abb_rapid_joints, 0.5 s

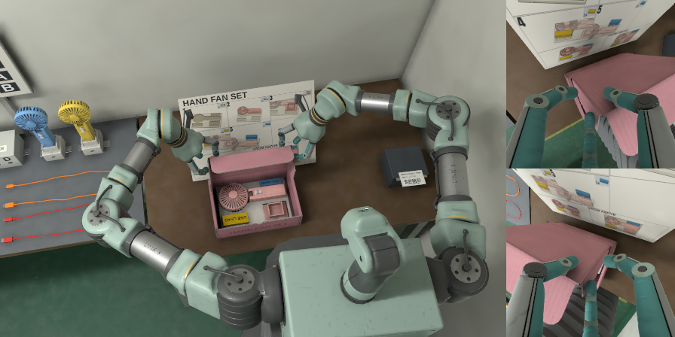R joints 93 18 -107 84 -88 61 -37, 536 29 1026, -3 42 -91, -20 -89 -40, 44, tips 0 -29 146, 26 15 147, -25 16 147. L joints 68 56 -69 91 -110 93 -68, 519 282 1027, 3 -42 -91, 32 -86 40, 44, tips 0 30 146, 26 -15 146, -26 -16 146. Torso joints 487. Base. Camera -180 218 2299, 46 -5 -89, -10 -99 0
T_ROB_R: MoveAbsJ [92.6,17.8,-107.5,83.9,-87.5,61.4,-36.9], vmax, fine, tool0;
T_ROB_R: g_MoveTo 43.8;
T_ROB_R: Set_thumb [0.0,-29.5,146.3];
T_ROB_R: Set_index [26.1,15.1,146.8];
T_ROB_R: Set_middle [-25.4,15.9,147.1];
T_ROB_L: MoveAbsJ [68.0,55.8,-68.7,91.0,-110.3,93.5,-68.0], vmax, fine, tool0;
T_ROB_L: g_MoveTo 44.4;
T_ROB_L: Set_thumb [0.0,30.0,146.5];
T_ROB_L: Set_index [25.9,-15.3,146.3];
T_ROB_L: Set_middle [-25.7,-16.4,146.4];
Set_torso [487.0];
Set_base [0.0,0.0,0.0];

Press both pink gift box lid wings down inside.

T_ROB_R: MoveAbsJ [92.6,17.9,-107.4,84.0,-87.5,61.2,-36.7], vmax, fine, tool0;
T_ROB_R: g_MoveTo 44.1;
T_ROB_R: Set_thumb [0.0,-29.7,146.4];
T_ROB_R: Set_index [25.9,14.9,146.2];
T_ROB_R: Set_middle [-28.4,9.9,146.1];
T_ROB_L: MoveAbsJ [67.9,55.8,-68.6,91.0,-110.2,93.4,-67.8], vmax, fine, tool0;
T_ROB_L: g_MoveTo 44.6;
T_ROB_L: Set_thumb [0.0,30.4,146.5];
T_ROB_L: Set_middle [-29.0,-8.9,146.5];
Set_base [-0.1,0.1,0.0];
